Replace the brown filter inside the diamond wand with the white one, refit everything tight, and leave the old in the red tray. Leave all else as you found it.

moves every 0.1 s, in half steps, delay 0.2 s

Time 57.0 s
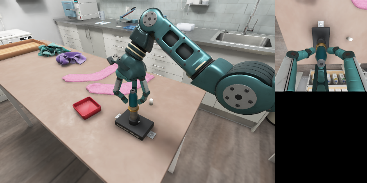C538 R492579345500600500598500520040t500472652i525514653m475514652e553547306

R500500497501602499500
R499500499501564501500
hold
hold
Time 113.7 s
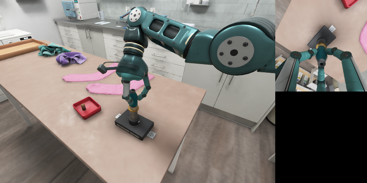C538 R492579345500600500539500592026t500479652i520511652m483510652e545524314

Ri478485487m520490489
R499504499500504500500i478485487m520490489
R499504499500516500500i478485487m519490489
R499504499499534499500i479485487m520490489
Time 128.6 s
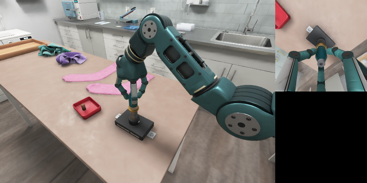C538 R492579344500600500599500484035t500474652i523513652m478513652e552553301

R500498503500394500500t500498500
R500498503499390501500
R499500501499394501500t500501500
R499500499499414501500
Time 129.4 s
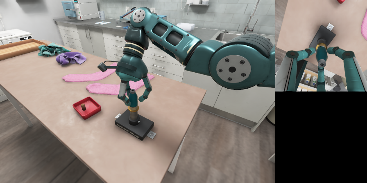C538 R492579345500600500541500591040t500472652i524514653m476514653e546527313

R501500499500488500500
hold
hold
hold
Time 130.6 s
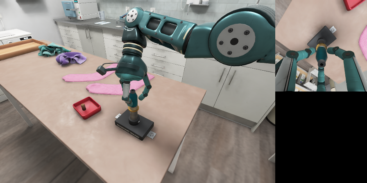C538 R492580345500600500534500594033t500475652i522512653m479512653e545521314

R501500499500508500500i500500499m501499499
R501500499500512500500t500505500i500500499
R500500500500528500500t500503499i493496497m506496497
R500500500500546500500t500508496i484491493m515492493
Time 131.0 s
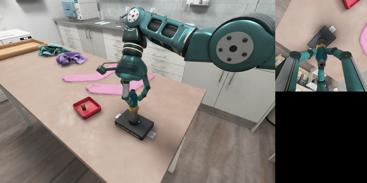C538 R492579345500600500539500592029t500479653i521512653m480511653e546525314

R501500501500568500500t500514492i477487488m522487488
R501500501500586500500t500516492i476486487m523487488
R500500500500596500500
R501500499500598500500m522488488
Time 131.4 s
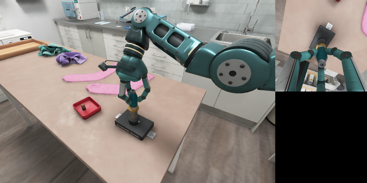C538 R492580345500600500572500569025t500480652i519511652m482510652e550540310

R501500499500596500500
R501500499500594500500
R501500499501596499500
R501500499501590499500
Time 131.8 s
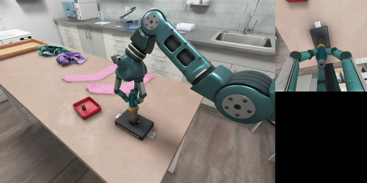C538 R492580345500600499600500495025t500480652i519511652m482510652e553551303

R501498499500556500500
hold
R501500499501502499500
hold
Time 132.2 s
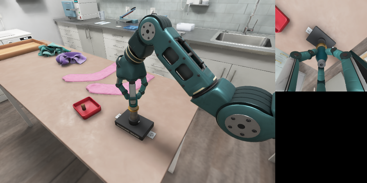C538 R492580345500600499588500453025t500480652i519511652m482510652e552554299

hold
R503500497500498500500t500512494i483490491m517491491
R503500497500496500500t500504499i494496498m506497498
R501500499500494500500t500499500i501500500m499500500
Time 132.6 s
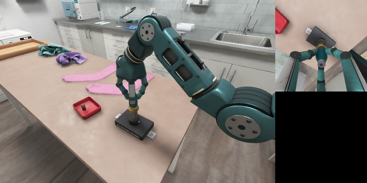C538 R492580345500600500589500454025t500480652i519511652m482510652e552554299

R501500499500492500500t500499500m499501500
R501500499500490500500t500498500i501501500m499501500
R501500499499480499500t500498500i502501500m498501500
R501500499499450499500t500495500i504502500m495503500
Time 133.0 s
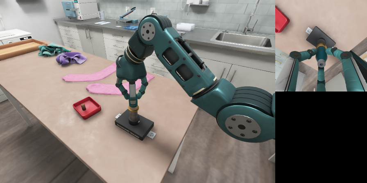C538 R492579345500600500591500458029t500477652i521512653m481511653e552554299

R500500500500418500500t500495500
R501500501499398501500
R500498503499392501500
R500498503499390501500
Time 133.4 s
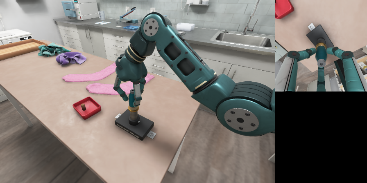C538 R492580344501600500599499513039t500472653i524514653m476514653e553549305

R499498501499394501500
R497498500499414501500
R499500499500434500500
R500500500500444500500
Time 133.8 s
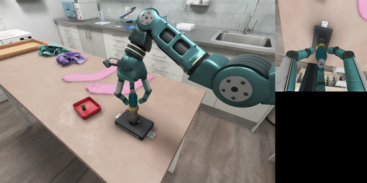C538 R492579345500600500568500573040t500471653i525514653m476514653e548534312

R500500500500450500500
R501500499500468500500
hold
R500500500500498500500
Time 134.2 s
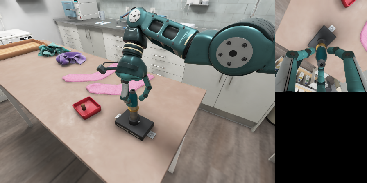C538 R492579345500600500533500594040t500471653i525514653m476514653e544520314

hold
hold
R500500500500504500500t500502500i497498500m502499500
R500500500500506500500t500505500i495497500m505497500
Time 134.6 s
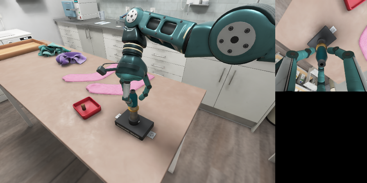C538 R492579345500600500532500595040t500471653i525514653m476514653e544519315

R500500500500506500500t500505500
R500500500500506500500t500505500i495497500m505497500
R500502500500506500500t500505500i499499500m505497500
R500500500500512500500t500505500i499499499m501500500
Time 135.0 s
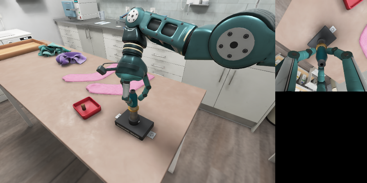C538 R492579345500600500536500593031t500476653i521512653m480512653e545522314

R500500500500528500500t500501500i497498499m502499499
R500500500500546500500t500506497i489493495m510494495
R500502500500570500500t500512493i481489490m518490490
R500502500500588500500t500515493i479488489m520488489
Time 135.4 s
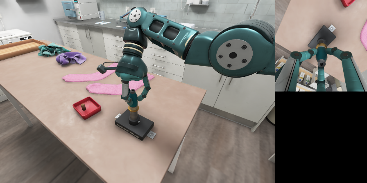C538 R492579345500600500550500587029t500478653i520512653m480511653e547531313

R501500499500594500500t500512495i482490491m518490491
R501498499500596500500t500514494i481489490m519489490
R501500499500596500500t500515492i478488488m521488488
R501500499501596499500t500517492i477487487
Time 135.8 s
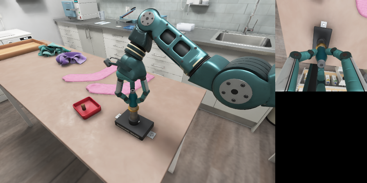C538 R492580345500600500592500539025t500479652i519511652m482510652e552546307

R501498499501596499500t500516492m522488487
R501498499500590500500
R501498499501556501500
R500498497501520499500
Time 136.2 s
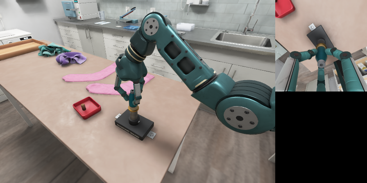C538 R492580345500600500595500469025t500480652i519511652m482510652e552553300

hold
R501498499500500500500
hold
hold
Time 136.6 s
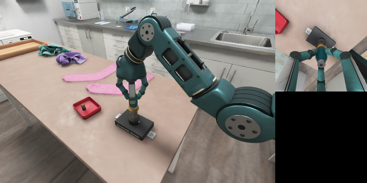C538 R492580345500600500588500453025t500480652i519511652m482510652e552554299

R501498499500496500500t500512494i483490491m517491491
R501498499500494500500t500504499i494497498m506497498
R501498499500494500500t500499500i501500500m499500500
R501498499500494500500t500499500
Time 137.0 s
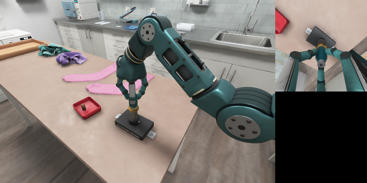C538 R492580345500600500589500454025t500479652i519511652m482510652e552554299

R501500499500490500500t500498500i501501500m499501500
R501500499500480500500t500498499i501501499m498501499
R501500499499450499500t500496500i504502500m495503500
R500500500499418499500t500495500i504502500
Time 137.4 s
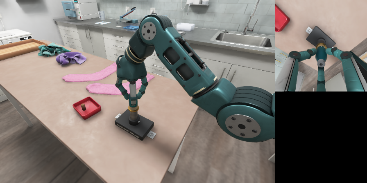C538 R492580345500600500592500461030t500476652i521512653m480511653e552554300

R500500500500400500500t500495500
R499500501499392501500t500498500
R500500503499390501500
R499498501499394501500
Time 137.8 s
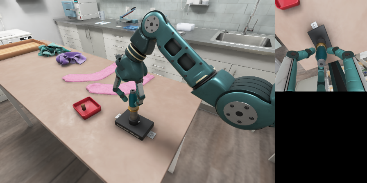C538 R492580344501600500597499522040t500471652i524514653m476514652e552546307

R499498499500414503500
R500498500501436501500
R501500501500444500500
R499500501500448500500
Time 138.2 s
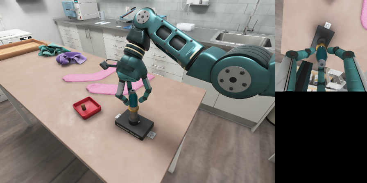C538 R492580345500600500559500581040t500471652i525514653m476514652e548532312

R500500500500466500500
hold
hold
hold
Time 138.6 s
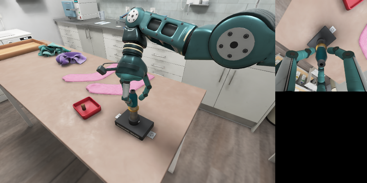C538 R492580345500600500532500595040t500471652i525514653m476514652e544520315

R499500499500504500500t500504501i495497500m504497500
R499500499500506500500
R500500500500506500500t500505500i495497500
R500500500500506500500t500506500i495497500m505497500
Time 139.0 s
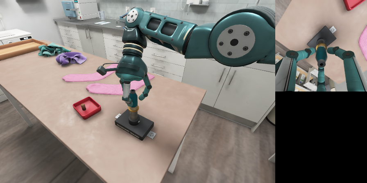C538 R492579345500600500534500594034t500474653i522513653m478513653e545521314

R501500499500506500500t500506500i499499500
R501500499500512500500t500505500m501500500
R500502500500528500500t500503498i493496497m505497498
R500502500500546500500t500509495i484491492m513492493
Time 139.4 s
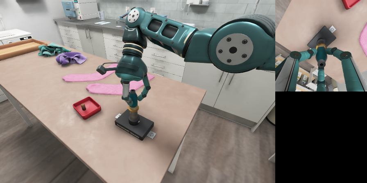C538 R492579345500600500538500592029t500479653i521512654m480511653e546525314

R501502501500570500500t500515492i477487487m521488488
R501500501500588500500t500517492i475486486m523487487
R503500500500594500500
R501500499500596500500i477487487m522488488
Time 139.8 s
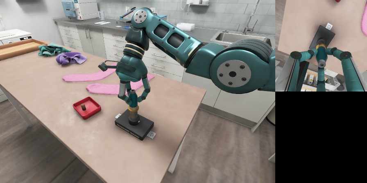C538 R492580345500600500573500569025t500480652i519511652m481511652e550540310

R501498499500596500500m521488488
R501498499500596500500
R501500499500596500500
R503500497501590499500
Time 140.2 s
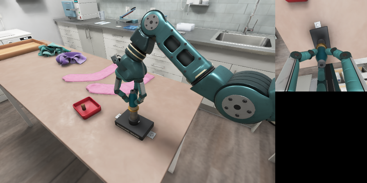C538 R492580345500600500600500494025t500480652i519511652m482511652e553551303

R503498497501556499500
hold
hold
hold
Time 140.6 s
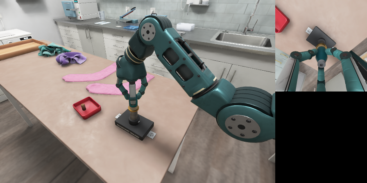C538 R492580345500600500588500453025t500480652i519511652m482511652e552554299

Rt500508497i488493495m511494495
R503498497499496499500t500501500i499500500m501500500
R503498497499492499500t500499500i501500500m499500500
R503500497500492500500t500499500i501501500m499501500
